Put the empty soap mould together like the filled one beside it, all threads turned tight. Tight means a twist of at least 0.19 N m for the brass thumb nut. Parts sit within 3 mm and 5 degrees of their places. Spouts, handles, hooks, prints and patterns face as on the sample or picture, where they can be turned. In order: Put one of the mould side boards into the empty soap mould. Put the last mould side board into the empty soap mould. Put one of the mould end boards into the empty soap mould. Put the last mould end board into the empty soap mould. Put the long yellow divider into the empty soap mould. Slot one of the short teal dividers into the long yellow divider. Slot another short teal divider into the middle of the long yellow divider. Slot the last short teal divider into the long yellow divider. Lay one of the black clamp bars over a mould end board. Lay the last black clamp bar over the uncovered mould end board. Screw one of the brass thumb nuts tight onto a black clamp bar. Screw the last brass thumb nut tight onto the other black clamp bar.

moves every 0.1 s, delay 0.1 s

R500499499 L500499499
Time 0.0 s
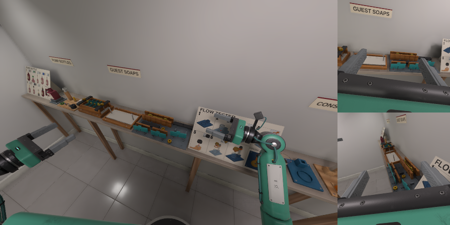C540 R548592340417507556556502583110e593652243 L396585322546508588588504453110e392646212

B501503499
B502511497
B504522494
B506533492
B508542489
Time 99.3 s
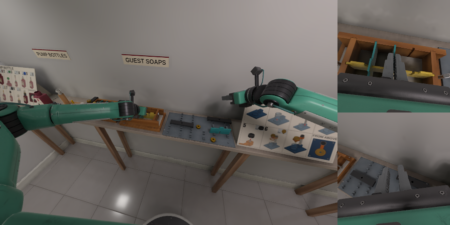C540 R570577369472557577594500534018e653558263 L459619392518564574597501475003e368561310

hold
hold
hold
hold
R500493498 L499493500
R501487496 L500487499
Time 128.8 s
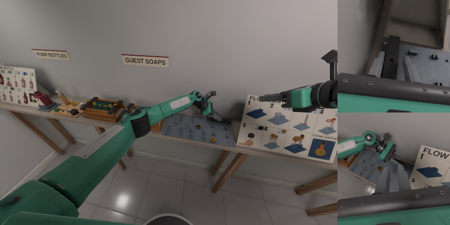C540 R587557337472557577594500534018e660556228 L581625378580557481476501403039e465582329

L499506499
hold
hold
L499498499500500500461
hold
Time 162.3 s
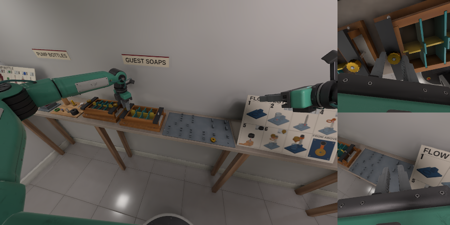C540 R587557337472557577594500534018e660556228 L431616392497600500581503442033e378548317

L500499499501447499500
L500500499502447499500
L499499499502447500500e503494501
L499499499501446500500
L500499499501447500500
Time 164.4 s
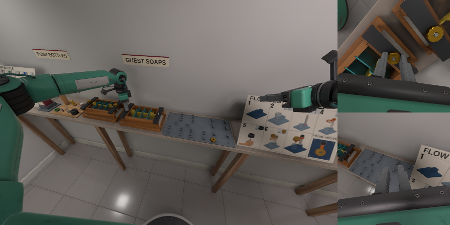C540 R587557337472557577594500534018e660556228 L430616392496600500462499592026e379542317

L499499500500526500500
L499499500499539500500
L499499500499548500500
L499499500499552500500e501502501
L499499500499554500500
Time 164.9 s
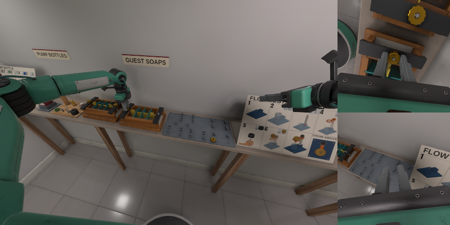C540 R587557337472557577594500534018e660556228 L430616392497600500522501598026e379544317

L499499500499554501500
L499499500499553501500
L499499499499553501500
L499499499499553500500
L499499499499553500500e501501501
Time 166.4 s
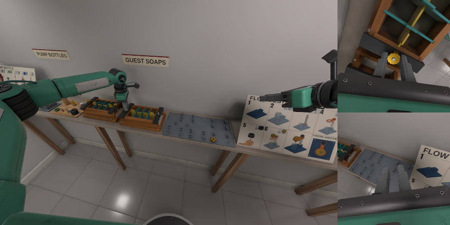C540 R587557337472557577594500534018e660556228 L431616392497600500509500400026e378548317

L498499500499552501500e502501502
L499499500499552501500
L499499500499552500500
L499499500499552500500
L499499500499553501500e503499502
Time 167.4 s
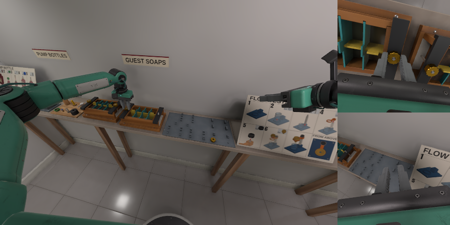C540 R587557337472557577594500534018e660556228 L431616392497600500404497528026e377551317

L499499500500506500500
hold
hold
L499499499500500500507
hold
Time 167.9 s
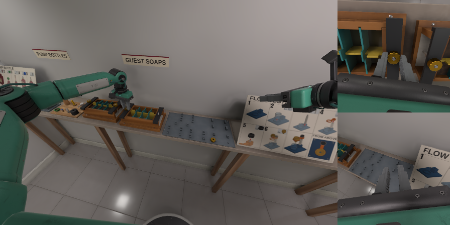C540 R587557337472557577594500534018e660556228 L431616392497600500408497538027e377551317

L499499499501498500500
L499499499501492500500
L500499499501483500500
L500500500501467500500
L500500499501454500500e503498502
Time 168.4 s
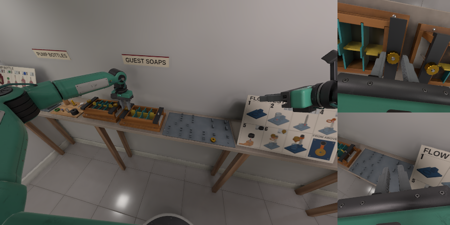C540 R587557337472557577594500534018e660556228 L430616393497600500402497521033e377551317

L499499499501448500500
L500498499502446499500
L500499499502446499500e502497501
L499500499501447499500
L500499499501455500500
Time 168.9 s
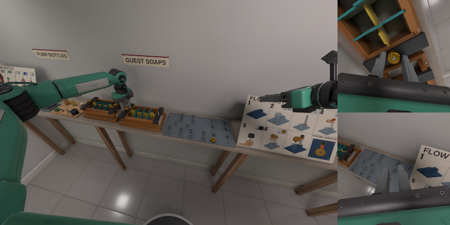C540 R587557337472557577594500534018e660556228 L430616393497600500427498432033e377550317

L500499499501465500500
L500499499501480500500
L499499499
hold
L499499499500500500467
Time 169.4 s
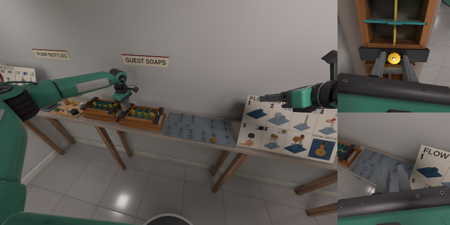C540 R587557337472557577594500534018e660556228 L430616393496600500462498408033e378549317

hold
hold
hold
L500499499500503500500
L500499499500520500500
L500499499499534500500
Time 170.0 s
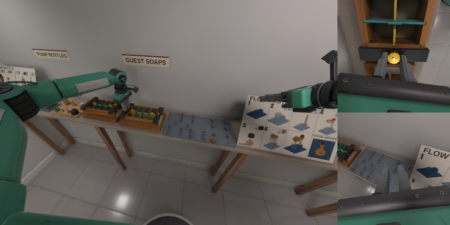C540 R587557337472557577594500534018e660556228 L430616393496600500461498408025e378549317

L500499499499526500500
L500499499499510500500
hold
hold
L499499499499519500500
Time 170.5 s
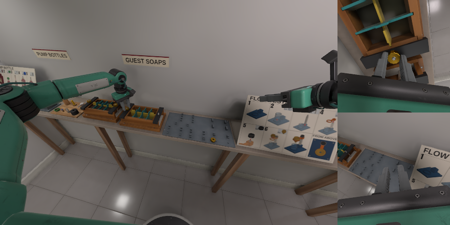C540 R587557337472557577594500534018e660556228 L430616393497600500433498426025e377550317

L499499499499535500500e502498501
L499499499499527501500
hold
hold
L499499499500501500500
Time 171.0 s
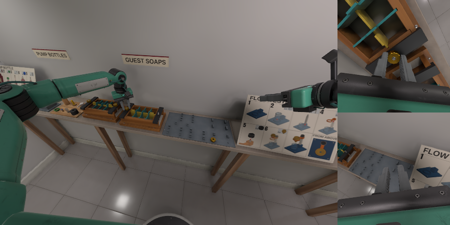C540 R587557337472557577594500534018e660556228 L430616393497600500412497453025e377549317

hold
L499499499500502500500
L499499499500509500500
L499499499500515500500
L499499499500512500500
hold
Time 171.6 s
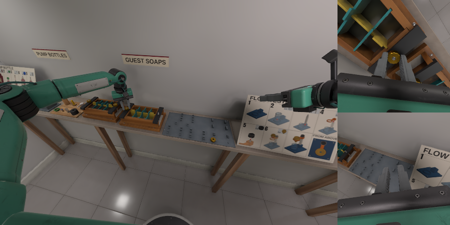C540 R587557337472557577594500534018e660556228 L430616393497600500407497464025e377549317

hold
L499499499500501501510
L499499499500501501508
hold
hold
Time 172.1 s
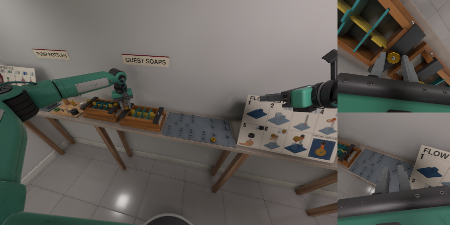C540 R587557337472557577594500534018e660556228 L430616393496600500406497466033e377549317

hold
hold
R498499499498497499500 L500492498
R497500499496493498504 L500484498499499500500
R494502499494489497500 L499475497497495499500
R491505499492486496500 L498470496495490497500
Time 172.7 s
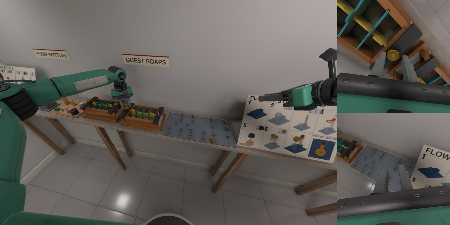C540 R587557337468560573591500540022e660556229 L430612392496600499406496465033e378548317

R489506499492484495500 L496471494493486496500
R488507499492484495503 L495474493492484495500
R487509499492484495500 L495479492492483494500
R487511500493484494500 L494481492492483494500
R488512500493485493500 L493483492492483494500
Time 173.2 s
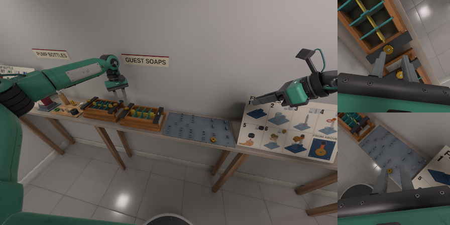C540 R581562337456573551576500565025e659554239 L428598389507599486419497441033e377544316

R488512500493485492504e495494526 L493484491493483493500
R488513500494485492500 L493486492494484492500
R487514501495484492500 L493487492494484492500
R488516501495484492500 L494488492494484492500
R489517501495485492500 L494488492495483491500
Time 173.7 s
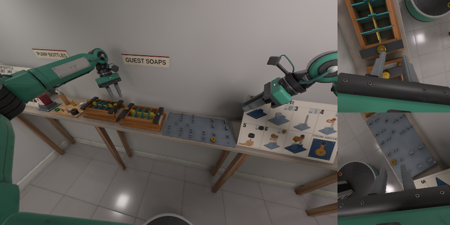C540 R575569338455584532556499583029e657552253 L426591386523595479438498421033e373545312

R489518501496485491500 L494489493496483491500e487501489
R488519501496485491504 L493490493496483491500
R489521501497485491500 L493490493496484491500
R490522501497484491500 L493491493497484490500
R490524501498484490500 L494491494498483490500
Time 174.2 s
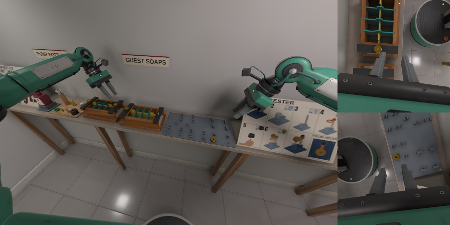C540 R569581339464593511528499596033e652552266 L422586383546587483468498405033e365546305

R490525502499485490500 L494491494499483490500
R491527502499485490500 L494492495499484490500
R492529502499485491503e487503522 L493493495499484490500
R492533503500484491500e487504521 L494493496500483490500
R492536502501484490500e487506520 L494493496501483490500
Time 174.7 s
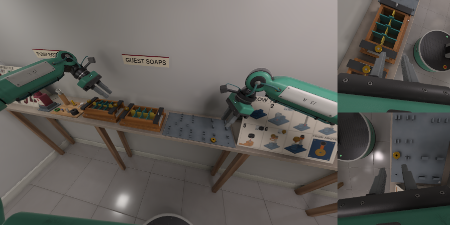C540 R564596341480598500499500600033e645555279 L419583380564577498499499400033e355550294

R493541502502485490500 L494495496502484490500
R495544503502486491500 L494495497502484490500
R497544502502487492500 L495495498503484490500
R499541501502489494500 L496496498503484491500
R500530499502493496500 L497497498503487492500
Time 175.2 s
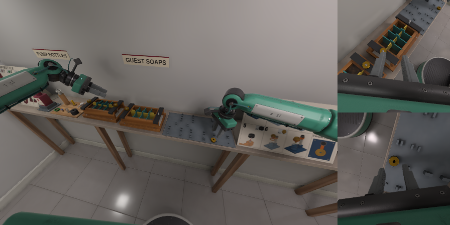C540 R561619343496600499473500596036e639560288 L415580379574564523529500404033e346554279

R500518499501497498500 L498498499502490494500
R500508500501499499500 L500499500501494497500
hold
R501499499500500500500 L501499499
hold
hold
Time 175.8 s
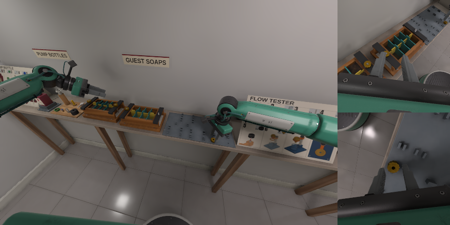C540 R560626343500600500468499595036e637564290 L415580380574558534541500409033e343556273

hold
R502499499
R503499499 L502499499
hold
hold
hold
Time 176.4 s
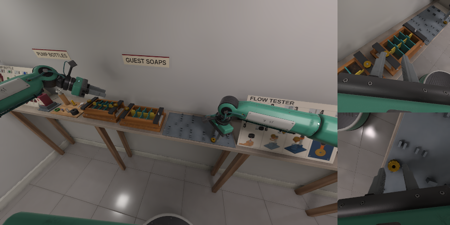C540 R561626343499600500468499595036e638564289 L415580380574558534541500409033e343556273

R500502499
R499506499
R499509499
R500510499
R501507499
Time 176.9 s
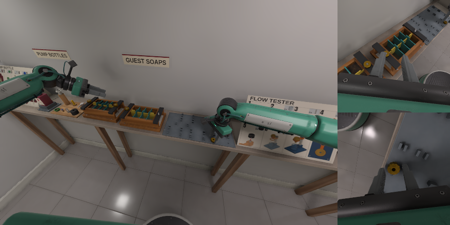C540 R560629343499600500468499595036e637565290 L415580380574558533541500409033e343556273

R501504499 L501498498
hold
hold
R501499499500500500464
hold
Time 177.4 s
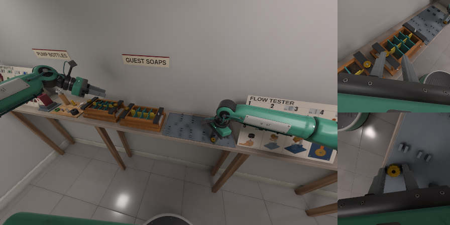C540 R561631343499600500468499595036e637566290 L415580379574558533541500409033e343556273

hold
hold
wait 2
R500493499e500494501
R500487499
R500484499
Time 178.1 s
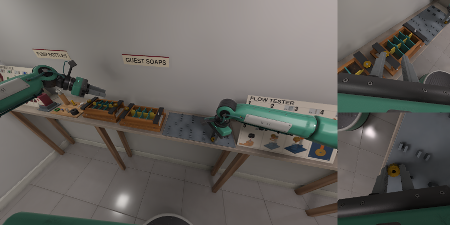C540 R561629343499600500468499595025e637565290 L415580379574558533541500409033e343556272

R501485499
R501491499
hold
R500499499
hold
R500498499500499500500
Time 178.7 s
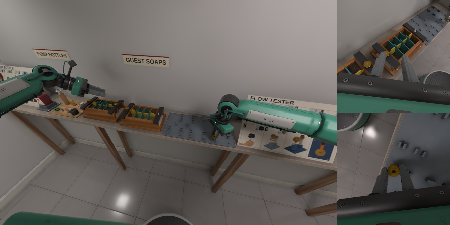C540 R561624343500600500468500595025e637562290 L415580380574558533541500409033e343556272

R498494500500496500500
R496488502500492500500
R489484505500487500500
R483483508500484500500
R477485510500482500500
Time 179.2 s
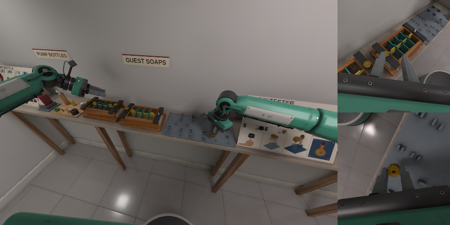C540 R557619345500600500454500589025e636561292 L415580380574558533541500409033e343556273

R473486512500482501500
R471487513500481501500
R470488513500481500500
R469490514501482500500
R468491515501482501500e471494521
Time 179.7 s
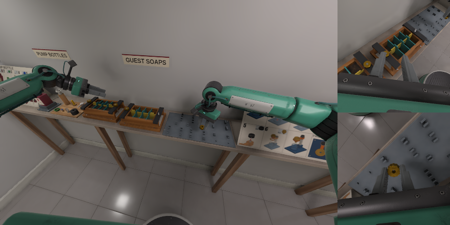C540 R542613352499600499427500568025e624558303 L415580379574558533541500409033e343556272

R467491515500481501500
R467492515500481500500
R467493515500482500500
R467493515500482500500
R467493515501481500500
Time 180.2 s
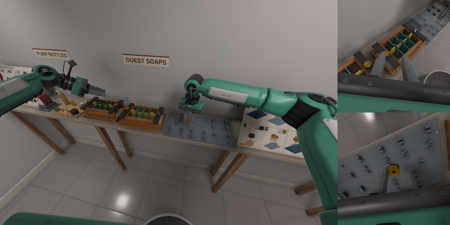C540 R524609360499600498408500540025e607555314 L415580379574558533541500409033e343556272

R467494515501481500500
R467495515500481501500
R467495515500481501500
R468495515500482500500
R468495515501482500500
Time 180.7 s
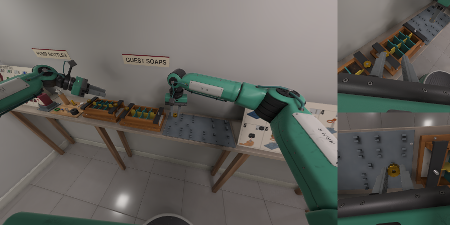C540 R506606369499600498400500505025e588555321 L415580379574558533541500409033e343556272

R469496514501481500500
R471497513501481500500
R472498513500482500500
R474498512500482500500
R478499510500481500500
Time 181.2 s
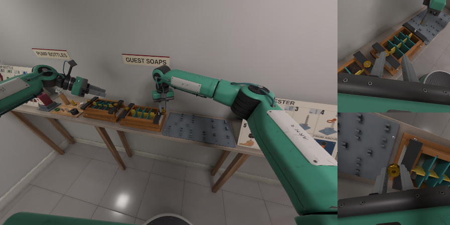C540 R490605377501600497404500471025e568554325 L415580379574558533541500409033e344556272

R483501507501482500500
R491505504501488501500
R497507501500494501500
R500505499500497500500
hold
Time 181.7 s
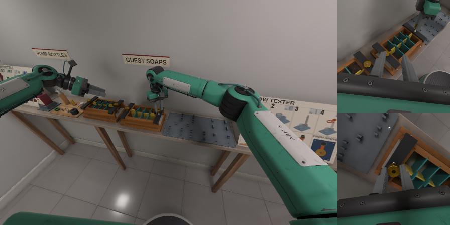C540 R483608380500600498413499450025e558555325 L415580379574558533541500409033e344556272

hold
hold
R501501499
R502503499
R502504499
R501503499500501501500
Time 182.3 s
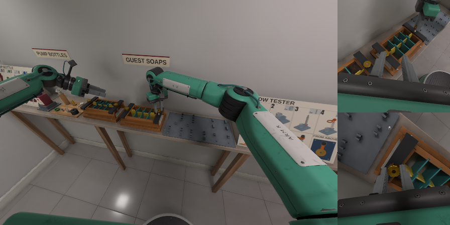C540 R483609380501600498414500450025e558556325 L415580379574558533541500409033e344556272

R500502498
R501501498
R501501499
R502501500
R501501499
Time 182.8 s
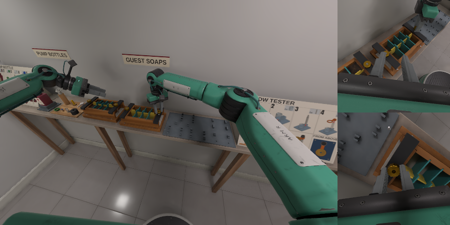C540 R483611380500600498413499450025e558557325 L415580379574558533541500409033e344556272

hold
R501500498
hold
R501499499
hold
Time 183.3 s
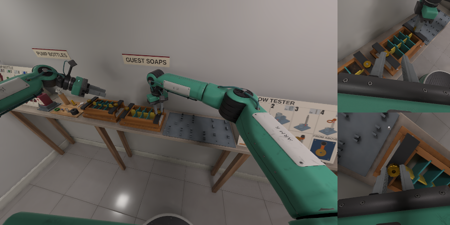C540 R483612380500600498413499450025e558557325 L415580379574558533541500409033e344556272

hold
R501501499
R500503499500499499500
R500503499
R501502499
hold
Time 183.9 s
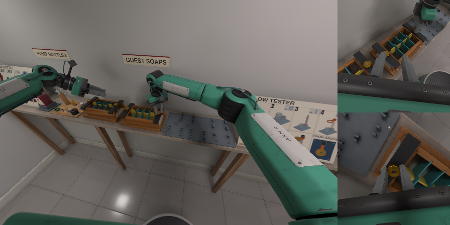C540 R483613380501600498414500450025e557558325 L415580379574558533541500409033e343556272

hold
R501499499500513500500
R501499499500527500500
R501499499501540499500
R501499499501548499500
